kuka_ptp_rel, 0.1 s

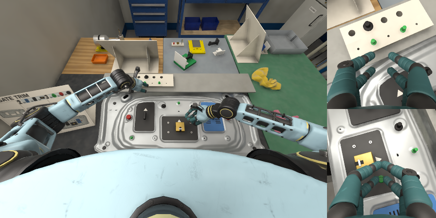R joints 23 71 -61 127 65 -44 65, 341 -147 58, 15 51 -85, 96 -27 1, 0, tips 19 -5 130, 19 6 130, -19 10 131, -19 -12 131. L joints 41 43 -62 101 -140 59 -61, 542 136 73, 48 -23 -85, -42 -91 1, 25, tips 18 21 131, 19 -20 131, -19 -21 131, -19 21 131. Torso joints 916. Base. Head 0 64. Camera 115 0 634, 43 0 -90, 0 -100 0

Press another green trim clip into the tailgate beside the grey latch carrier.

R: PTP_REL {A1 -1.64, A2 4.09, A3 -0.88, A4 0.83, A5 4.26, A6 2.63, A7 -7.25}
L: PTP_REL {A1 1.41, A2 -2.82, A3 0.31, A4 -3.91, A5 -0.77, A6 0.62, A7 1.33}
L: GRIP(24.5)
